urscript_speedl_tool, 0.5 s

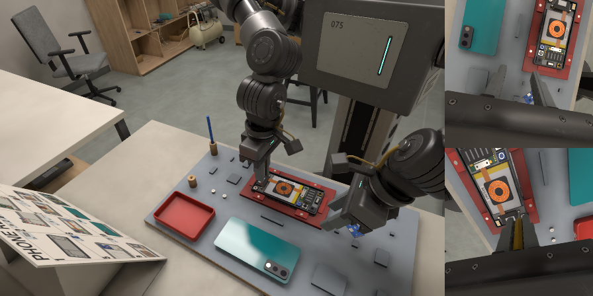R 49 465 434, 0 100 -1, -61 0 -80, 14. L 169 451 297, -40 88 25, 54 0 84, 42. Camera 552, -7 65 76, 99 10 0

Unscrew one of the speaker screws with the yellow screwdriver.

speedl(in_tool([-0.002, -0.003, 0.000, 0.01, 0.00, -2.23]), a=5) # right
rq_move(255) # right
speedl(in_tool([0.000, 0.000, 0.000, 0.00, 0.00, 0.00]), a=5) # left
rq_move(158) # left
